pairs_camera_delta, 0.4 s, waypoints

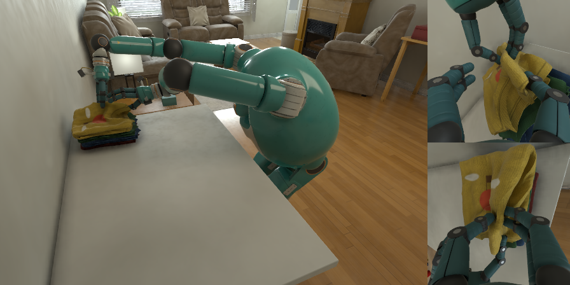R -441 -151 1001, -1 100 9, -43 -8 90, 13, tips 0 -16 145, 12 15 146, -12 14 146. L -379 -151 989, -94 33 -8, 2 30 95, 84, tips 0 51 146, 12 -50 147, -12 -50 146. Base. Camera 555, 0 -83 -56

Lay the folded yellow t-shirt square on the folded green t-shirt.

R: position x=-2 y=-3 z=+3 rotation rx=+0.5 ry=-0.3 rz=+0.4 grip=+9 thumb thumb_x=+0 thumb_y=-5 thumb_z=+1 index index_x=+0 index_y=+5 index_z=+1 middle middle_x=+0 middle_y=+5 middle_z=+0 | L: position x=+0 y=+0 z=+0 grip=+1 thumb thumb_x=+0 thumb_y=+0 thumb_z=+0 index index_x=+0 index_y=+0 index_z=+0 middle middle_x=+0 middle_y=+0 middle_z=+0 | base forward=+0 left=+0 turn_left=+0.0
